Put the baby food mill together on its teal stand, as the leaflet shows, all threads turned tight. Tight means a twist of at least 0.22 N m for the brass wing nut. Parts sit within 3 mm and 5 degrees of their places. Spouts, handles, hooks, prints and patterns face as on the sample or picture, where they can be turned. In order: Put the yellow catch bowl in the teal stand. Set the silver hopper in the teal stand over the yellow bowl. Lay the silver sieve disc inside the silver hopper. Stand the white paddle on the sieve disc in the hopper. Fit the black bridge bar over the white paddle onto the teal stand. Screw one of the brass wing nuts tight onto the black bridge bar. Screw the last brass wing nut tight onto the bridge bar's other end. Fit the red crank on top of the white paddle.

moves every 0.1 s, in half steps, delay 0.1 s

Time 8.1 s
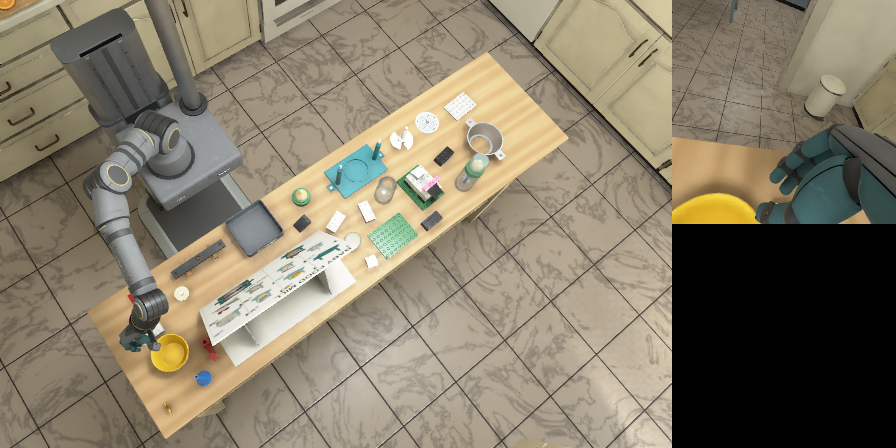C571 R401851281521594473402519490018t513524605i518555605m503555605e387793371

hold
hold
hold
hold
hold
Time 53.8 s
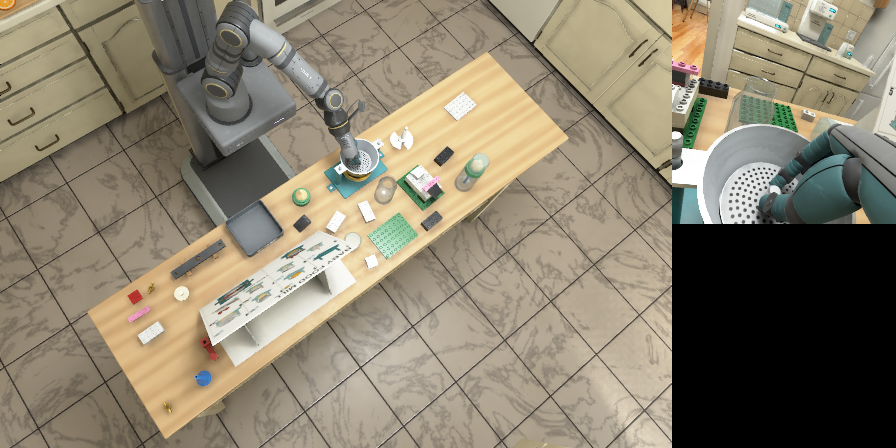C571 R544852421538592501513495401001t514530605i514550606m505538553e461764468

R500512500
R500508500
hold
hold
hold
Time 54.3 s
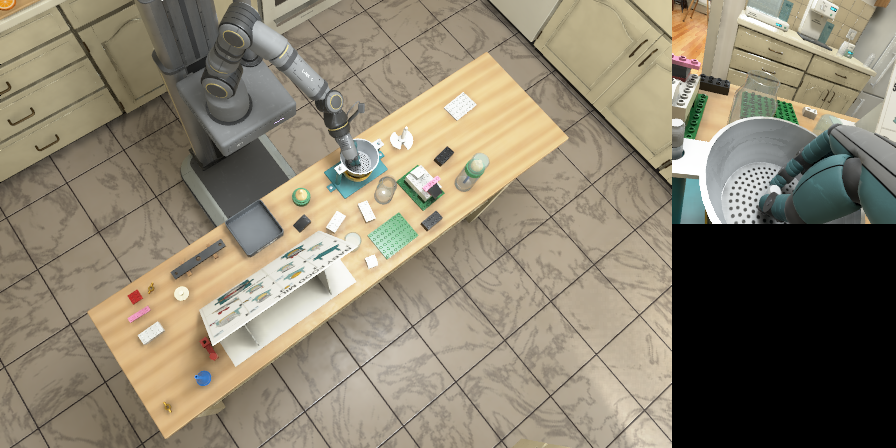C571 R544854421538592501513495401001t514530605i513550606m505538553e462764467

R499500497t500506498i500493498
Rt500501500i500498500
Rt500499500i500501500
Rt500499500i500501500
Rt500498500i500502500
Rt500498500i500503500
Rt500493499i500506499m500500502
Rt499493499m500501503
Rt499495500m500499504
Ri499502500m500500505
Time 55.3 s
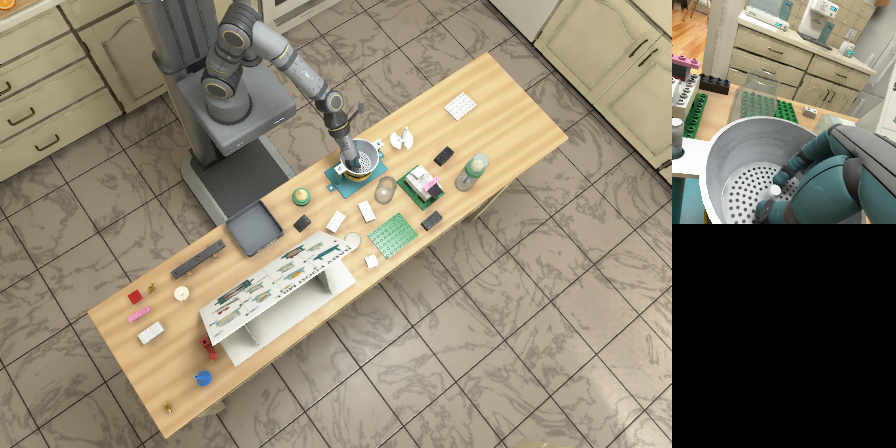C571 R544854421538592501513495401011t514523604i513556605m505538554e462764467

R498488499m500500505
R497466501500498500500m500499504
R506442507500492500500t500499500m500499503
R520426518500482500500m500499502
R540422527502472501500
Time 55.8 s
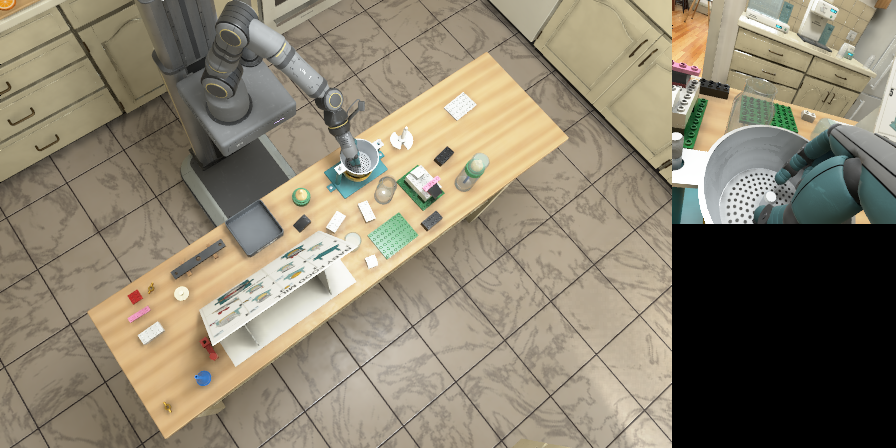C571 R544849421538592501514495401014t513521605i513558605m505537561e460763468

R554420536502464501500
R566428543502458501500
R575440548502456501500
R583460554502456501500
R591482557502456501500
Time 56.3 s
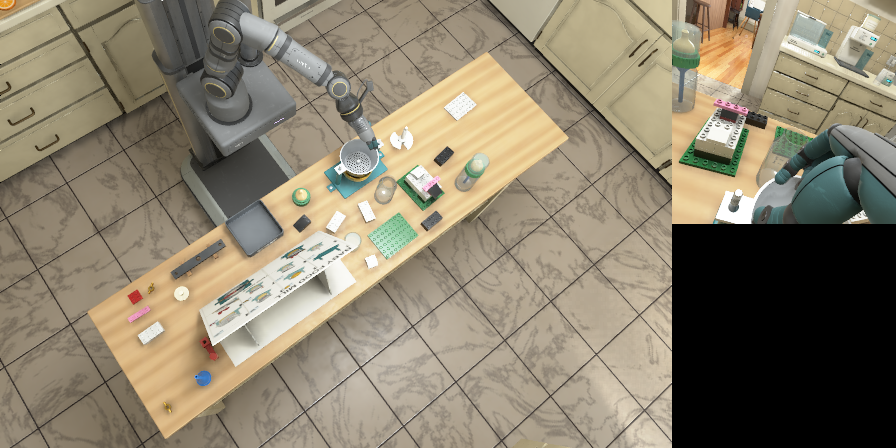C571 R555834429536593511538496407015t513520605i513558605m505536562e457763469

R593502560502456501500
R591522560502456501500
R585538554502460501500
R573550547502464501500
R556554537502472501500
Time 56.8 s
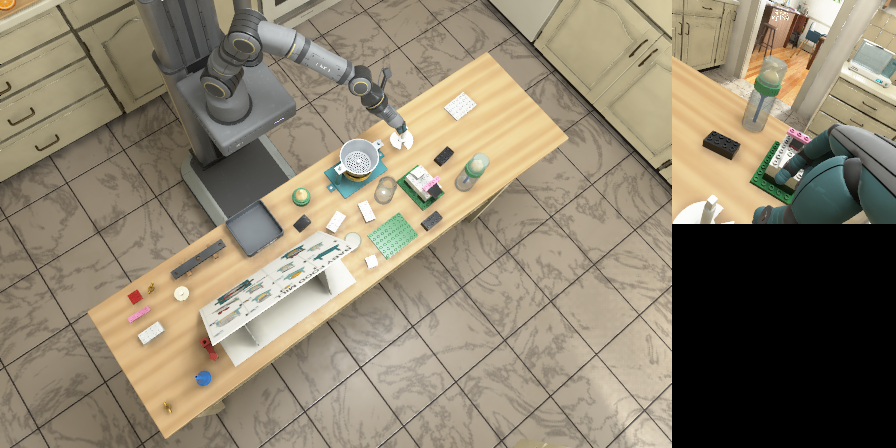C571 R574835442529593522564498423015t513520605i513558605m505536562e469767464

R534552522
R515540511
R505522504
hold
hold
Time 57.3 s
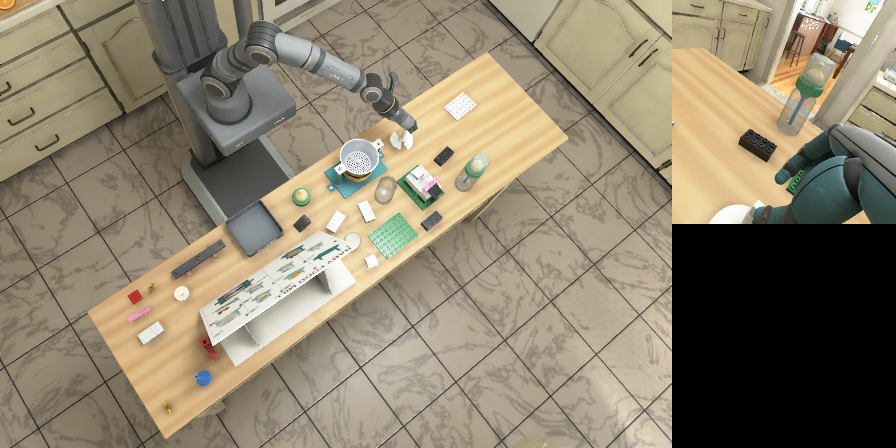C571 R582844448525593527573499432015t513520605i513558605m505536562e477772461

hold
R498516499500498500500
R499532502
R501544503
R501544503t500504500i500497500
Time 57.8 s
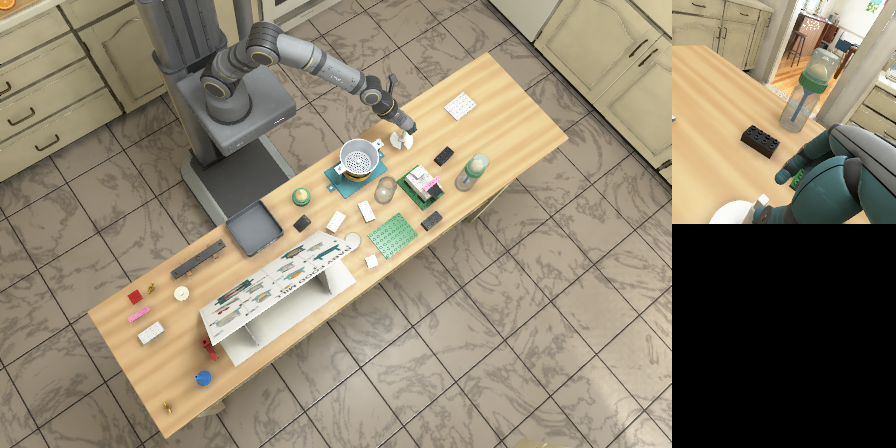C571 R582848448525593527574499432015t513520605i513558605m505536562e478773461

R501542503t500506500i500495500
R501536503t500506500i500495500
Rt500506500i501495500
R500510500t500505500i501495500
Rt500505500i501495500
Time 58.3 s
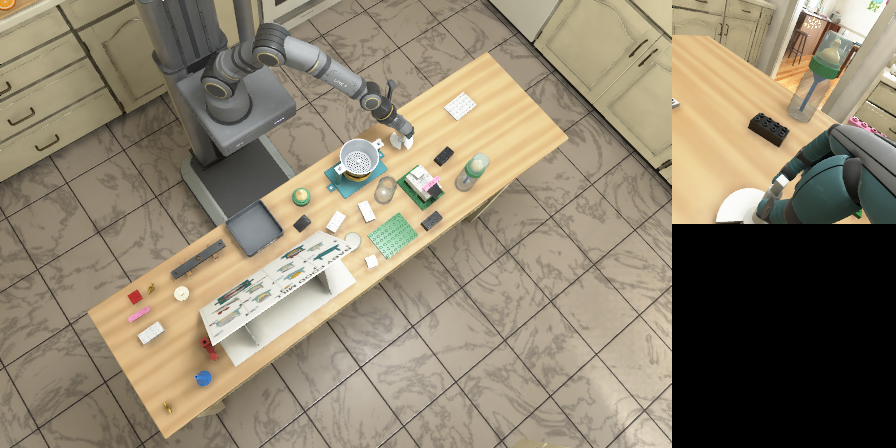C571 R582855449525593527574499433005t513527605i513552605m505536562e481775462

Rt500502500i500496500
Rt500505498i500496498
Rt500509497i501492497m500500498
R497486497502502501500t500511496i501491496m500500497
R495462496502506501500
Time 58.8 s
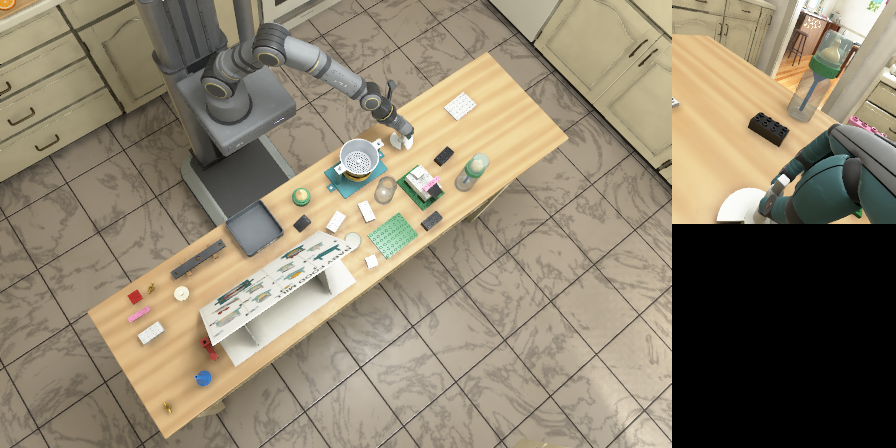C571 R582855449525593527574499433002t513529605i513550605m505536561e481775462

R491440491500514500500t501510497m500500497
R484428491500524500500
R479424488500534500500m500500497
R475422487500542500500
R473420483500546500500
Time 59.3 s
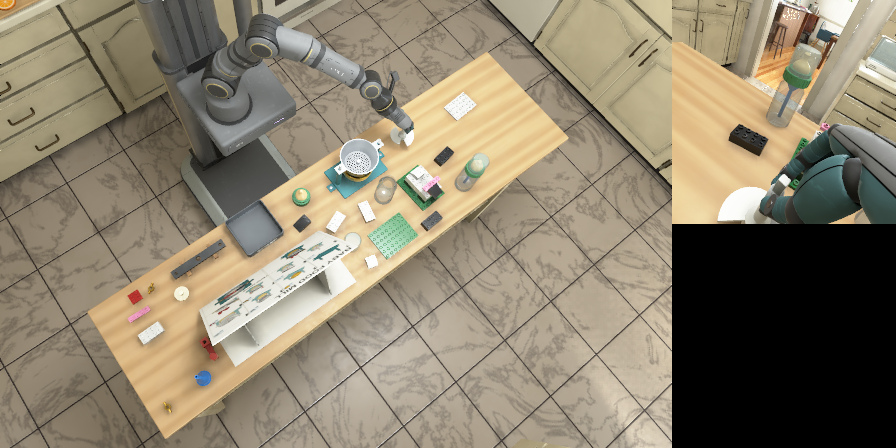C571 R580843447529593523563500422001t513530604i513550605m506537557e477771466

R472420480500546500500m500500497
R472422480500546500500
R472422480500546500500
R472424480500546500500
R470426480500546500500m500501499
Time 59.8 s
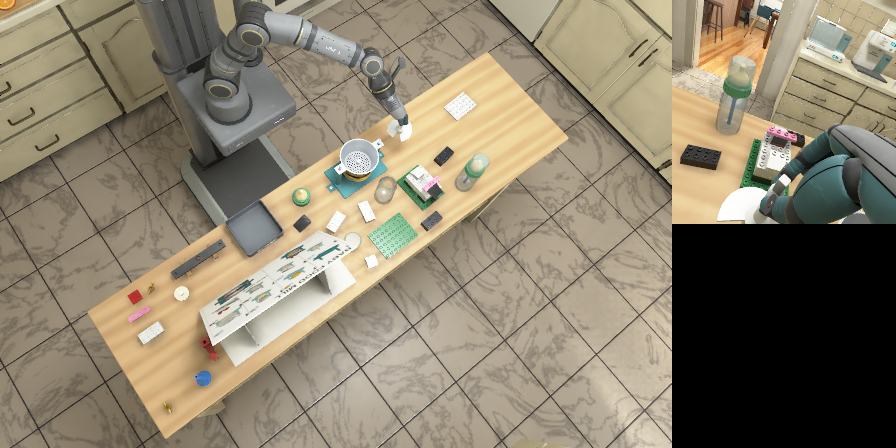C571 R575827443535593513534500406001t513530604i513550605m506537554e471768471

R467430476500548500500
R463436474499548502500
R457450469499546502500
R447470462499546502500
R437490456500546500500
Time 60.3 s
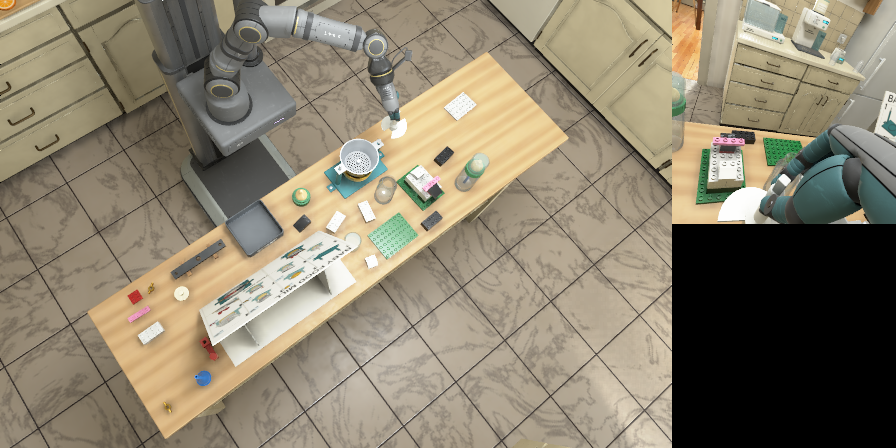C571 R567814438537593500501500400002t513530604i513550605m506538553e469767473

R434504452500546500500
R436516453500546500500
R441530455500546500500
R446542460500548500500
R447550462500548500500
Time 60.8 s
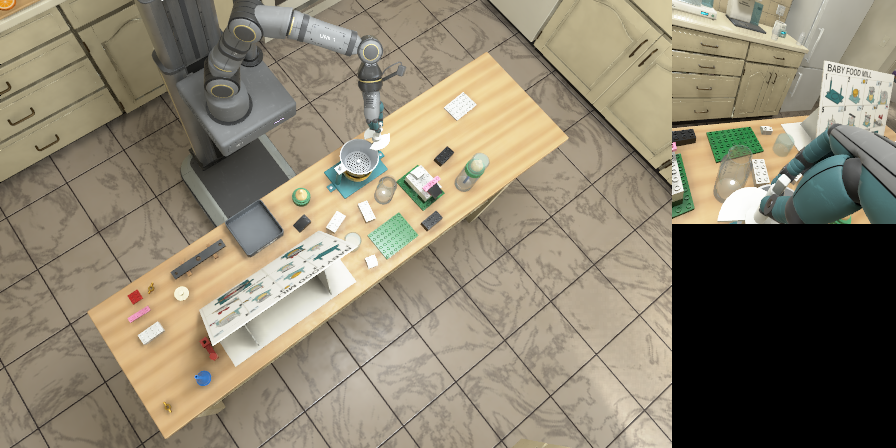C571 R554816428535593488468500405002t513530604i513550605m506538553e467766473

R452556465499546502500
R456560467499542502500
R464560473499532502500
R477556483500520500500
R487542490500510500500
